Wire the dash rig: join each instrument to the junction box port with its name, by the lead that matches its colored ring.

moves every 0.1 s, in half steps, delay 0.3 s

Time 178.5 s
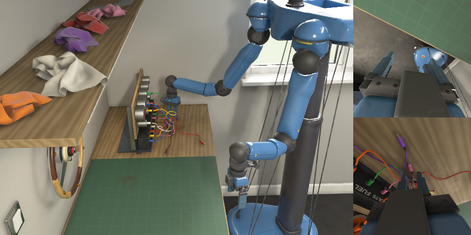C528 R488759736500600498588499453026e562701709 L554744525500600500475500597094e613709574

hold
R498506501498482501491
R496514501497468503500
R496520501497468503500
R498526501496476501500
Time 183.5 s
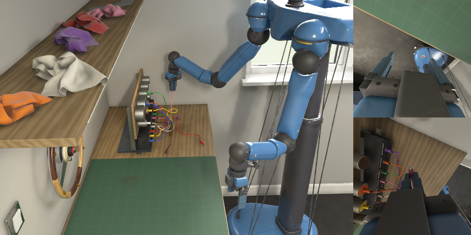C528 R487728772491599513583500556011e557693723 L554744525500600500475500597094e613709574

R454448512505436509500
R447466510503438510500
R442486507503442510500
R443504505502456508500
R449516503502474506500
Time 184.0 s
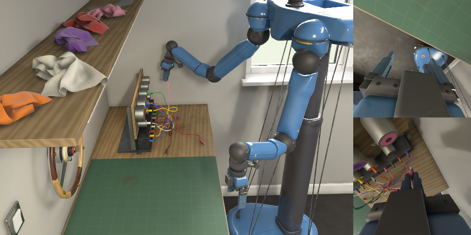C528 R476712776476597509535500594011e551686729 L554744525500600500475500597094e613709574

R463512500
R477502500501498502500
R489498499
hold
hold
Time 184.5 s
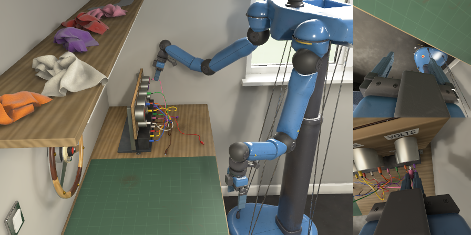C528 R461713777469595500501500600011e544677733 L554744525500600500475500597094e613709574

R502500501
hold
hold
R496500501
R492500502
R488500501
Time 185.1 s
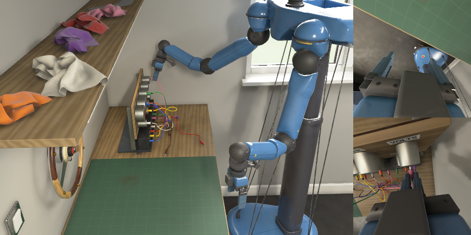C528 R460713777469595500501500600011e543676733 L554744525500600500475500597094e613709574

R484500500
R482500501
hold
hold
R480500501
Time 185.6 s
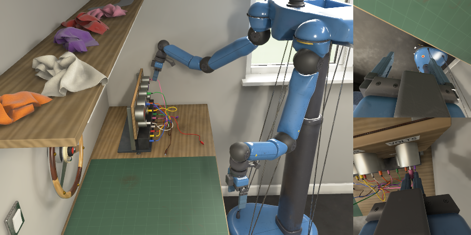C528 R460713777470595500501500600011e542674734 L555744525500600500475500597094e613709574

R478500502
R476498502
hold
hold
R473496501
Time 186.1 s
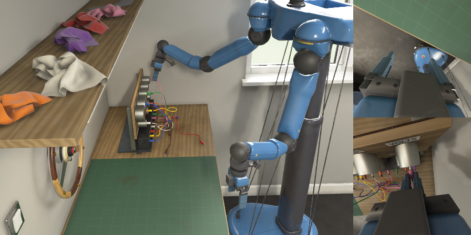C528 R459714777471596500501501600011e541673734 L555744525500600500475500597094e613709574

R467496501
R459496501
R454492500
R459490501
hold
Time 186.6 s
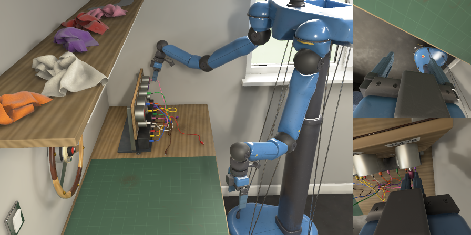C528 R459714777472596500501501600011e540672734 L555744525500600500475500597094e613709574

hold
hold
R490486501
R498486501
R499486498
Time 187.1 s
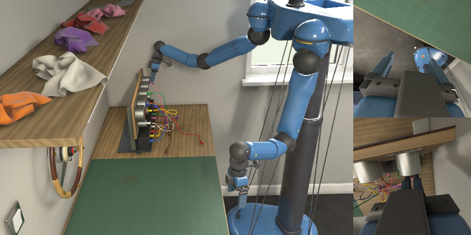C528 R455715777472596499501501600011e538669735 L555744525500600500475500597094e613709574

hold
hold
hold
R500500500500498500511
R500500500
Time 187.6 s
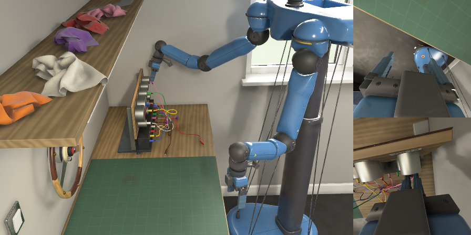C528 R455714777469595500501500600011e539672734 L554744525500600500475500597094e613708574

hold
R500498500
hold
hold
hold
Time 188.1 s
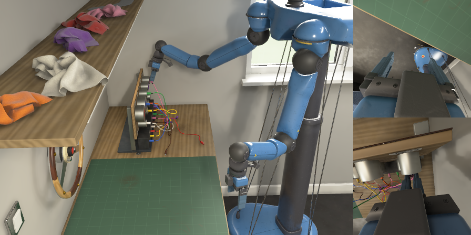C528 R455713777469595500500500600015e540672734 L554744525500600500475500597094e613709574

R506502500
R512502499
R518504499
R523506500
R525506500
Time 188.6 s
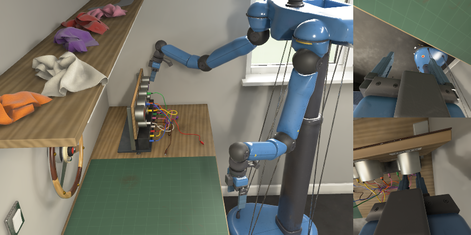C528 R455713777469595500500500600022e540672734 L554744525500600500475500597094e613709574

R521504501
R515504500
R510502499
hold
hold
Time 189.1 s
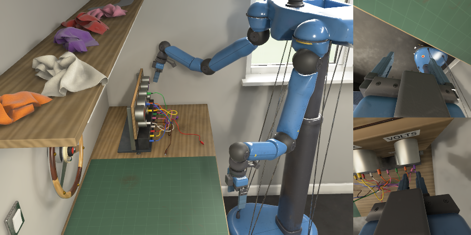C528 R461715777469595500500500600022e544678733 L554744525500600500475500597094e613709574

hold
R500500500500500500478
hold
hold
hold
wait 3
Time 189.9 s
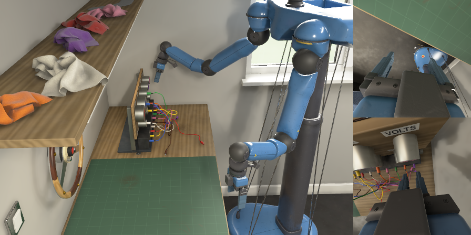C528 R463715777469595500500500600022e545679733 L554744525500600500475500597094e613709574

hold
hold
hold
R500498500500500500527
hold
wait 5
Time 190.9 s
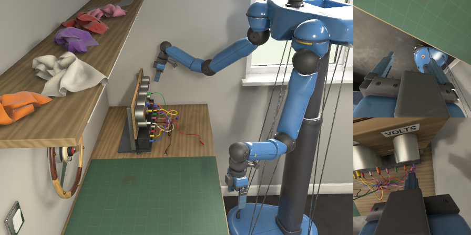C528 R462715777469595500500500600002e545678733 L554744525500600500475500597094e613709574

hold
R508492500
R521480501
R541470499
R564464498
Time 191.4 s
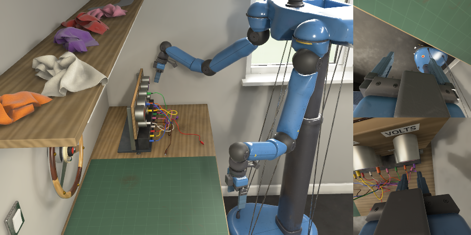C528 R463715777469595500500500600027e545678733 L554744525500600500475500597094e613709574

R573488493499500498500
R565532487
R535572484499500496500
R494596485
R471608485499500496500
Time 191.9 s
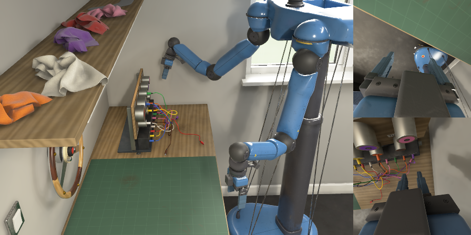C528 R477710776469595500500500600027e552685732 L554744525500600500475500597094e613709574

R470614487
R477612492501500498500
R488608493501500498500
R497594495
R501576498
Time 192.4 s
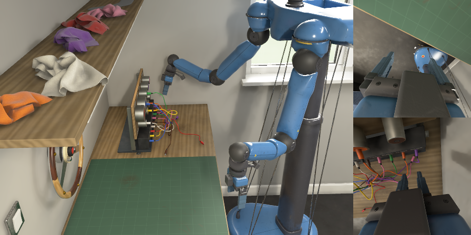C528 R475739772472596499500501600027e556691727 L554744525500600500475500597094e613709574

R502556499500500500500
R500534500
R500516500
hold
R502500499
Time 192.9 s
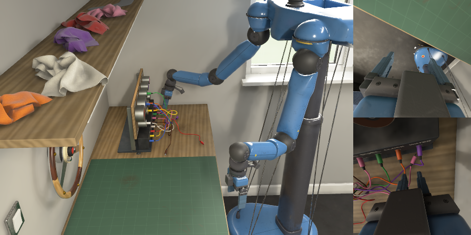C528 R474761771474596500500501600027e555690727 L554744525500600500475500597094e613709574

hold
hold
hold
R499516498499500498494
R499532496
R498536499
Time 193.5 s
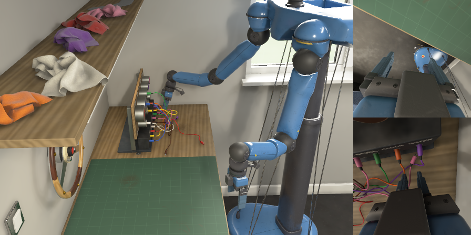C528 R474762771474596500500500600027e554690727 L554744525500600500475500597094e613709574

R498534501
R500524500
R500510500
hold
hold
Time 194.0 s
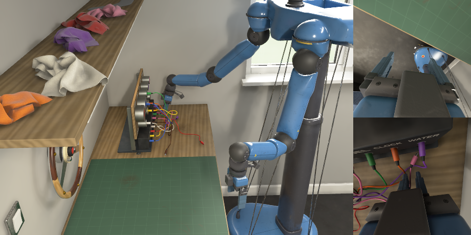C528 R474769770474597499500501600021e551687728 L554744525500600500475500597094e613709574

hold
hold
R500502500502500499479
hold
hold
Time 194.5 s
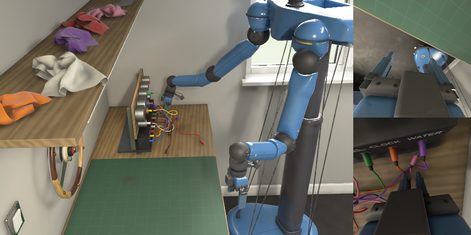C528 R474771770474597499500501600021e551686729 L554744525500600500475500597094e613709574

hold
hold
hold
hold
hold
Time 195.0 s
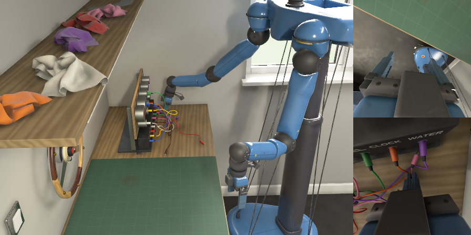C528 R474771770474597500500500600003e551687728 L554744525500600500475500597094e613709574

R506492500
R513484503
R524480506
R537480507
R545486507
R550494508
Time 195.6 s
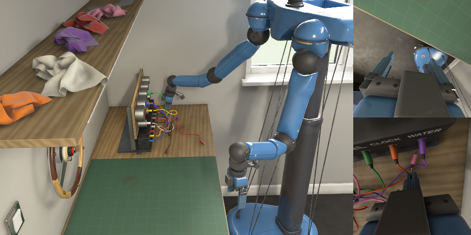C528 R475769771475597500500500600003e553689727 L554744525500600500475500597094e613709574

R550498508
R550500508
R548502508
R546506510
R537514509
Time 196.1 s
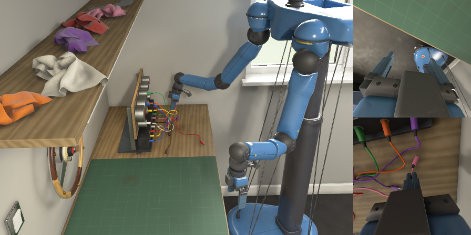C528 R487766773474597500500500600003e564697724 L554744525500600500475500597094e613709574

R528520505
R513518503
R504514501
hold
R500502500
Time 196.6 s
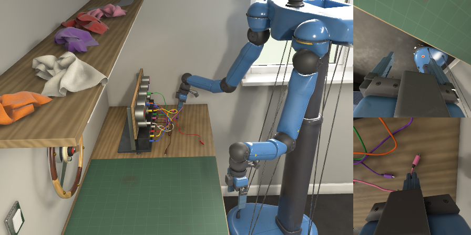C528 R498769774474597500500500600003e572702721 L554744525500600500475500597094e613709574

hold
hold
R501498502500500500519
hold
R500500500
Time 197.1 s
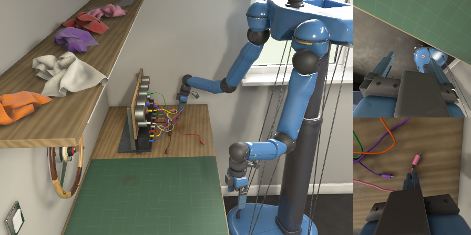C528 R499771774474597500500500600003e572702721 L554744525500600500475500597094e613709574

hold
hold
hold
hold
hold
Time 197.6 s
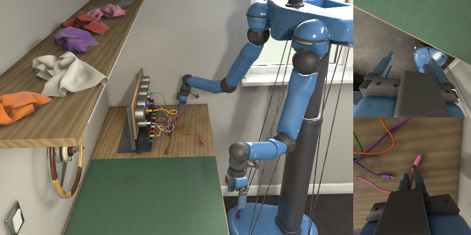C528 R499771775474597500500500600019e572701721 L554744525500600500475500597094e613709574

R500490500
R500480500
R500474500
R502470499
R501474502
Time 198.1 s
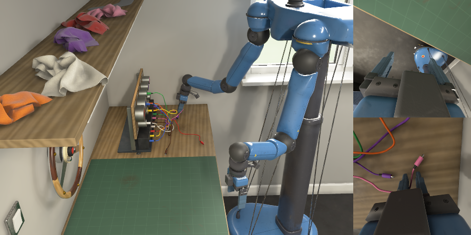C528 R499770774474597500500500600022e572702721 L554744525500600500475500597094e613709574

R501484502
R500492500
hold
hold
hold
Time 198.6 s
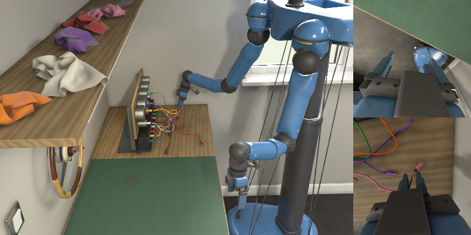C528 R499764775474597500500500600022e573702721 L554744525500600500475500597094e613709574

hold
hold
hold
hold
hold
hold
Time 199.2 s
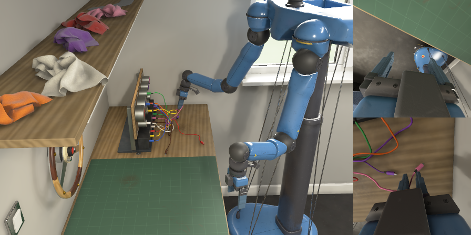C528 R499764774474597500500500600022e573702721 L554744525500600500475500597094e613709574

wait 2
R499498502499512502505
R499498502499524502500
R499496504501534502500
R497496505501546502500
R495496505501556502500
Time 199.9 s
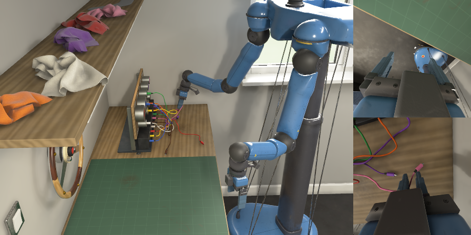C528 R498763775474596501507500600023e573702720 L554744525500600500475500597094e613709574

R493496506501562502500
R494496508502564501500
R494496508502564501500
R494496508503564503500
R493496506503562503500
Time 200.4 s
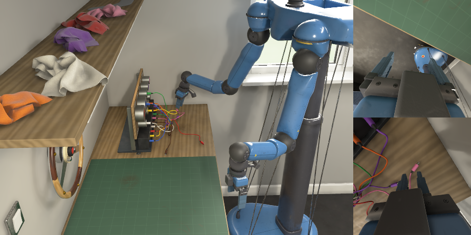C528 R497762776476596515554500584027e574703718 L554744525500600500475500597094e613709574

R495496505501550502500
R497498505500538500500
R498502507500524500500
R496504507500510500500
R498502507
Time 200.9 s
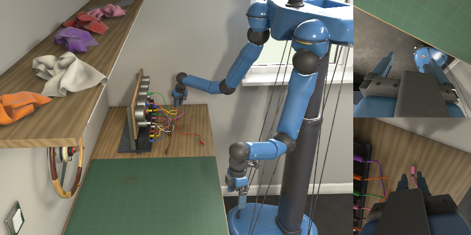C528 R496762778486595527590500544027e570702716 L554744525500600500475500597094e613709574

hold
hold
hold
R500518500500510500500
R500536500500518500500
R498544501500514500500
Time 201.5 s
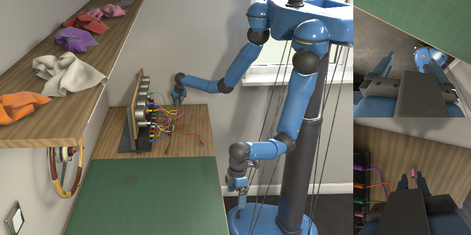C528 R495762780489595528593500537027e567701718 L554744525500600500475500597094e613709574

R498542501
R500528500500502500500
R500510500
R502502499
hold
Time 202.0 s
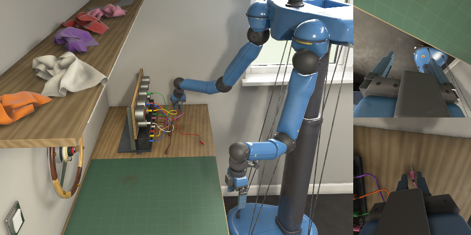C528 R495771780492595529596500528027e565699719 L554744525500600500475500597094e613709574

hold
hold
R500500500500500500473
hold
hold
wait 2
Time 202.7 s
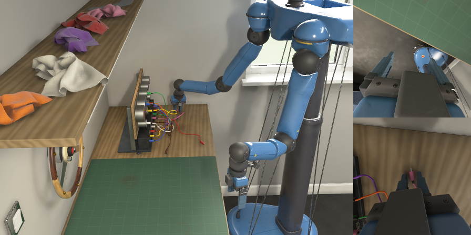C528 R495773780492595529596500528027e565699719 L554744525500600500475500597094e613709574

hold
hold
hold
R500488500
R500468500501498502500
R500446500500490500500
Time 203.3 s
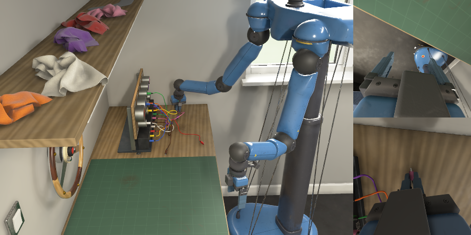C528 R495773780492595529596500528011e565699719 L554744525500600500475500597094e613709574

R502424501500474500500
R502402501500460500500
R504386501500452500500
R506380500499446498500
R508378498499444498500
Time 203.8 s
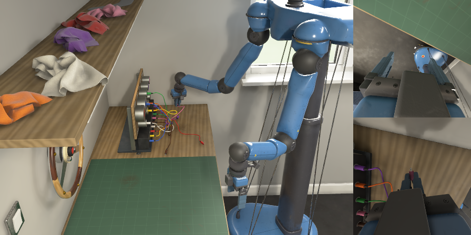C528 R495758780487595528591501541011e568701718 L554744525500600500475500597094e613709574

R499378498499444498500
R486382495499444498500
R457394493500444500500
R421418492500442500500
R397448492499442498500
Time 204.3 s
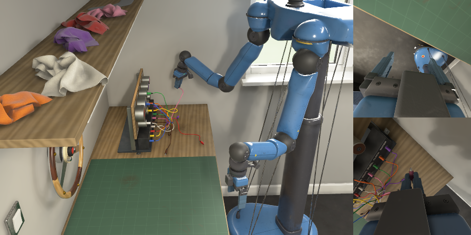C528 R496725779475595518559500581011e569700721 L554744525500600500475500597094e613709574

R388476492500446500500
R399500494501456502500
R421518498501472502500
R446518500501486502500
R468510502
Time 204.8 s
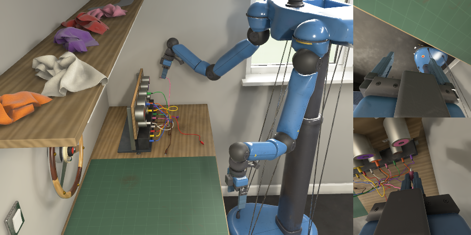C528 R471710777470595503510500599011e551685731 L554744525500600500475500597094e613709574

R484502502
R494500502
hold
R500500500
hold
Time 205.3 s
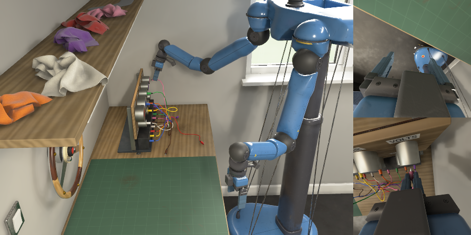C528 R460713777469595500500500600011e543676733 L554744525500600500475500597094e613709574

hold
R496500501
R490500501
R486498502
R486498502
R490498501
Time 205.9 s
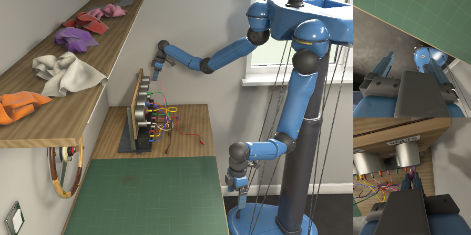C528 R460713777469595500501500600011e543676734 L554744525500600500475500597094e613709574

hold
hold
hold
R490498501
R482498501
R473500501
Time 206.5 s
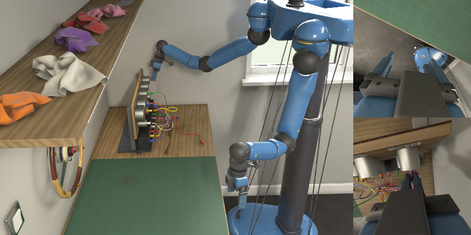C528 R457713777470595500501500600010e541673734 L554744525500600500475500597094e613709574

R468500502
R471500501
hold
hold
hold
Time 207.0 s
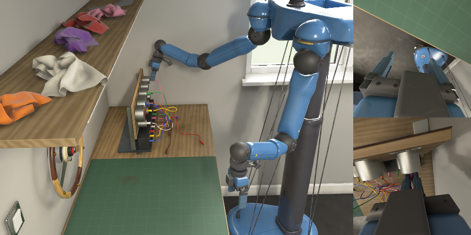C528 R456713777472596500501501600011e538669735 L555744525500600500475500597094e613709574

R490498503
R505498503
R508498500
hold
hold
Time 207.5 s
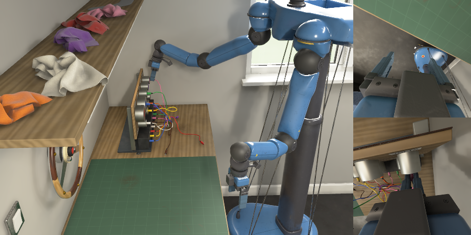C528 R456713777471596500501500600011e538670735 L555744525500600500475500597094e613709574

hold
R502498499500500500500 B500500500
hold
hold
hold
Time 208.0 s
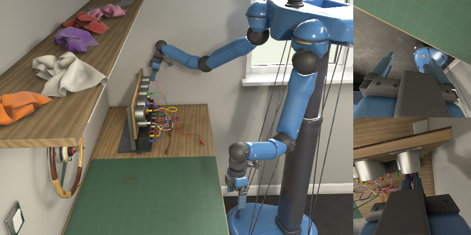C528 R456713777469595501501500600011e540673734 L554744525500600500475500597094e613709574

R502498499500500500516
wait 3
R502498499
hold
R502498499
R515488500
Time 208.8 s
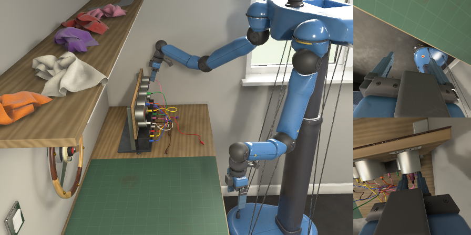C528 R456713777469595501501500600026e540673734 L554744525500600500475500597094e612709574

R531476498500498500500
R549466491504494507500
R566458483508488516500
R582458472513484519500
R588462464516480523500
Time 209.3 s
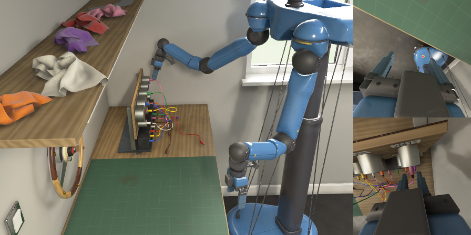C528 R460709776468595501500499600027e542675734 L554744525500600500475500597094e612709574

R587470446513474519500
R582478427510470514500
R560496406506468509500
R530518387503466503500
R505532379502466499500
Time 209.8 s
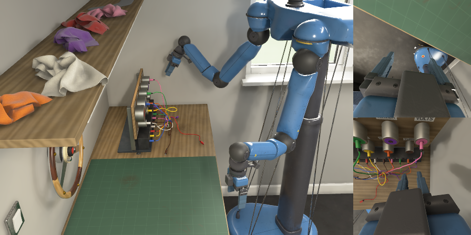C528 R483699765451587504482485597027e561695725 L554744525500600500475500597094e612709574

R491538378502466499500
R485540380499464498500
R485540380499462496500
R485538382498462494500
R487538381498462492500
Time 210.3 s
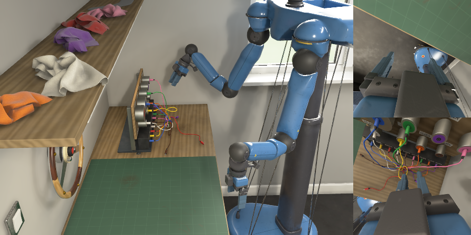C528 R488705737448585493456481588027e572705711 L554744525500600500475500597094e612709574

R485540382497462490500
R485538382499462488500
R485538382499462488500
R486538384498460486500
R487542388500460485500
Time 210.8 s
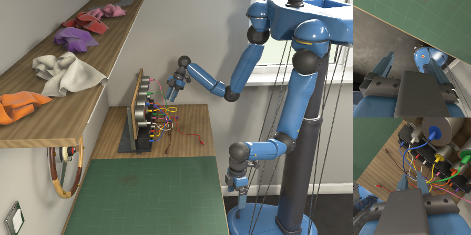C528 R484717701462589474424486564027e573706701 L554744525500600500475500597094e612709574

R486548392501460487500
R487564402499462490500
R489584420498464492500
R493598442499466496500
R493604465498468501500
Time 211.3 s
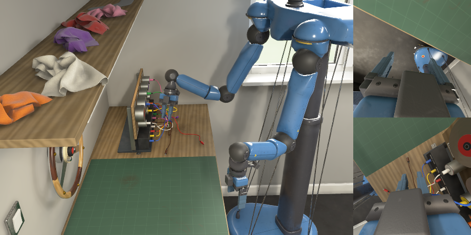C528 R480730669486592464405497530027e564703693 L554744525500600500475500597094e612709574

R495596481498474501500
R496578486498480501500
R498556492499488502500
R499534496499494502500
R499516498
